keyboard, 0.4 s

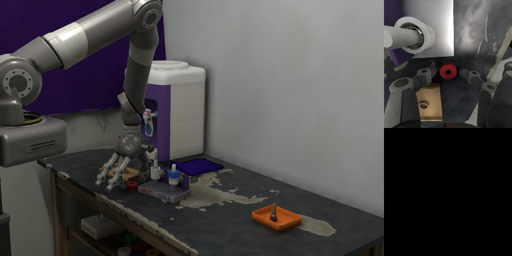R -193 610 1691, 0 100 0, -69 0 -72, 55, tips 0 -40 176, 30 124 157, 0 38 178, -30 125 157. Base. Camera 635, 1 24 97, 100 -2 0

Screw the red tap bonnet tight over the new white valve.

> f1 x16 thumb 0 10 0 middle 0 -10 0
